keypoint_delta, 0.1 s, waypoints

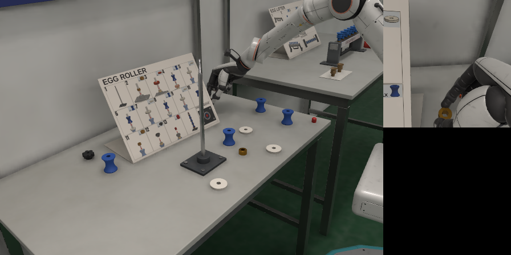R 54 553 1384, -45 87 -17, -36 -1 93, 9, tips 22 43 177, 23 85 178, 9 62 96, -14 58 85, -30 57 77. Base. Camera 617, -2 44 90, 100 5 0

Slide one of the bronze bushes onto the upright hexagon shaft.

R508450488498500506504501488t501519495i502483495m500500496r500501496l500501497 B501500500
